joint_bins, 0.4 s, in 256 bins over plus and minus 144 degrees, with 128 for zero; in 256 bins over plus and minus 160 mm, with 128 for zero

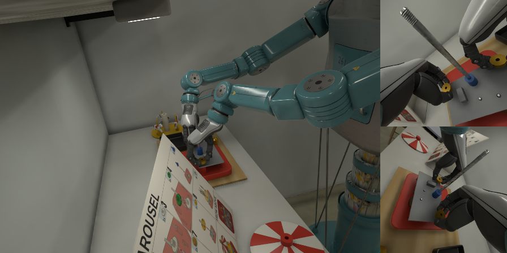R joints 61 19 -49 54 75 -65 -51, 597 -135 881, 0 -1 -100, 39 92 -1, 18, tips 15 30 124, 24 62 126, 7 63 125. L joints 71 -2 -85 61 29 -79 88, 581 -12 882, 0 -1 -100, -95 -32 0, 19, tips 15 -30 124, 23 -64 125, 6 -64 124. Torso joints 346. Base. Camera 624 678 1338, -3 -90 -44, -99 9 -13

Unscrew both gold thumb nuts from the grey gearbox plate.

130 126 128 122 131 124 118 7 128 128 128 128 128 128 128 128 128 129 125 127 124 129 125 133 10 128 128 128 128 128 128 128 128 128 128 128 128 128
